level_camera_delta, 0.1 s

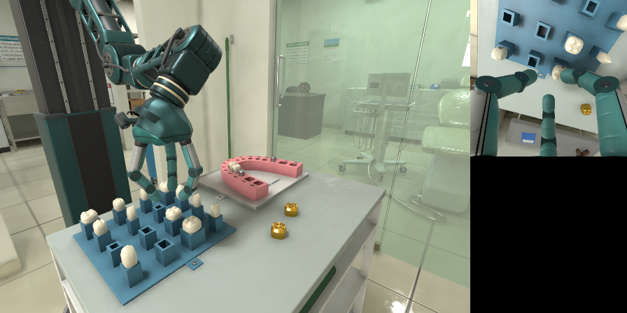R -120 195 398, -1 100 -2, 79 2 61, 36, tips 0 -26 152, 23 13 152, -23 13 152. Base. Camera 321, -1 32 95, 100 2 0

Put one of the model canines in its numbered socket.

R478501480500453503501t500500500i501501500m500500500 B500500500
